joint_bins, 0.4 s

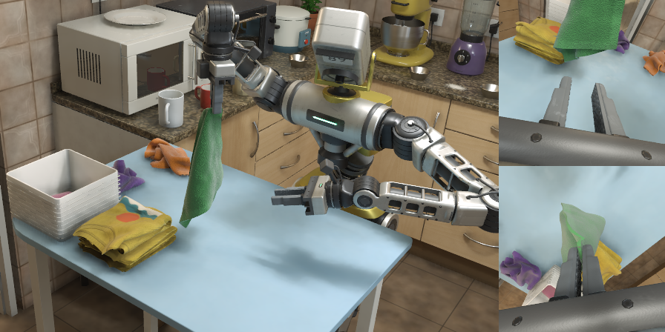R joints 135 17 -103 63 -51 110 -100, 448 -102 349, 0 0 -100, 53 85 0, 4. L joints 65 68 -73 134 -91 17 -10, 392 55 149, 38 -89 -25, -92 -39 1, 26. Torso joints 393. Base. Camera 1507 774 906, -72 -52 -46, -61 79 6

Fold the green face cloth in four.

129 128 126 128 130 127 117 0 126 127 128 127 139 126 112 60 128 128 128 128
